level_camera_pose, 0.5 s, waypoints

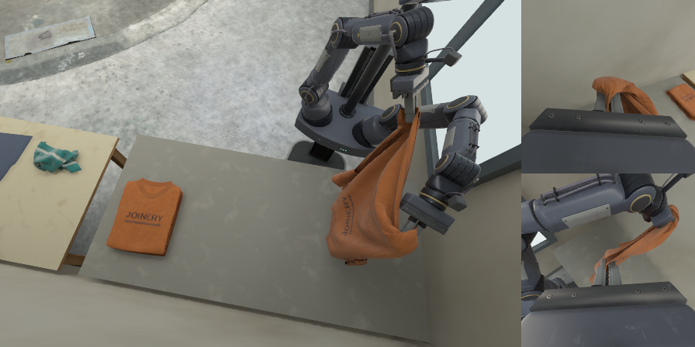R 434 559 403, 32 75 -58, -70 -23 -68, 3. L 386 647 79, -51 47 -72, -82 0 57, 4. Base. Camera 2069, 4 92 38, 100 -4 0
R609640351532575442430477432003 L596662270449547428418500557004 B500500500

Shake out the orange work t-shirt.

R608639351532574441430477432000 L596662270449547428419500558000 B477593500
